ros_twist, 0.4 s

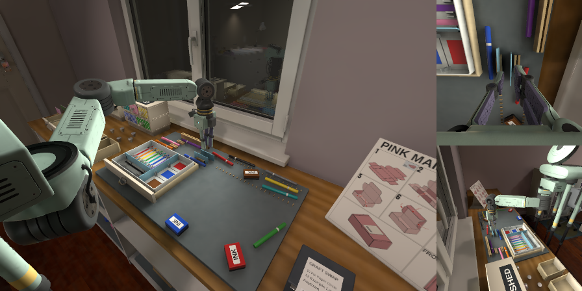R 770 103 94, 0 0 -100, 100 0 0, 20. Base. Camera 207 -396 563, 67 51 -54, 61 -79 0

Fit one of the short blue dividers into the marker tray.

twist: {linear: {x: 0.006, y: -0.005, z: -0.002}, angular: {x: 0.00, y: 0.00, z: 0.00}}
gripper: {position: 0.020}
cmd_vel: {linear: {x: 0.000, y: 0.000}, angular: {z: 0.000}}
